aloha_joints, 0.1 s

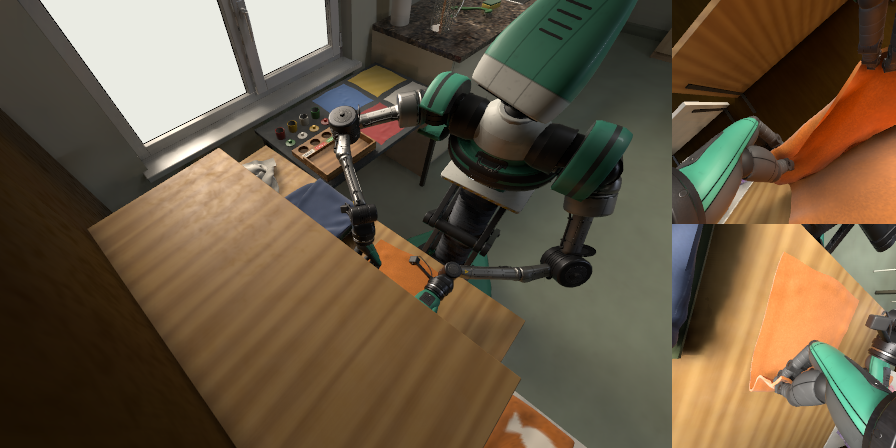R joints 88 49 -90 102 78 -63 -105, 560 -154 93, 75 -3 -66, -58 45 -68, 0, tips 15 41 125, 22 49 125, 5 51 125, -12 47 122, -28 49 110. L joints 29 23 -52 99 -49 -49 81, 601 45 67, 74 -4 -68, -68 3 -74, 0, tips 16 -40 125, 21 -53 126, 4 -49 126, -13 -47 122, -28 -49 109. Torso joints 225. Base. Camera 879 112 949, -41 -41 -81, -65 76 -6
[0.511, 0.408, -0.905, 1.721, -0.856, -0.849, 1.419, 0.00, 0.016, -0.040, 0.125, 0.021, -0.053, 0.126, 0.004, -0.049, 0.126, -0.013, -0.047, 0.122, -0.028, -0.049, 0.109, 1.534, 0.859, -1.579, 1.776, 1.367, -1.100, -1.833, 0.00, 0.015, 0.041, 0.125, 0.022, 0.049, 0.125, 0.005, 0.051, 0.125, -0.012, 0.047, 0.122, -0.028, 0.049, 0.110, 0.225, 0.000, 0.000, 0.000]

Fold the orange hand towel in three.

[0.474, 0.415, -0.913, 1.740, -0.910, -0.858, 1.446, 0.00, 0.022, -0.086, 0.095, 0.018, -0.025, 0.112, 0.005, -0.034, 0.117, -0.013, -0.047, 0.122, -0.028, -0.049, 0.109, 1.512, 0.882, -1.583, 1.806, 1.386, -1.106, -1.826, 0.00, 0.022, 0.086, 0.096, 0.018, 0.023, 0.111, 0.005, 0.038, 0.118, -0.012, 0.047, 0.122, -0.028, 0.048, 0.110, 0.225, 0.000, 0.000, 0.000]
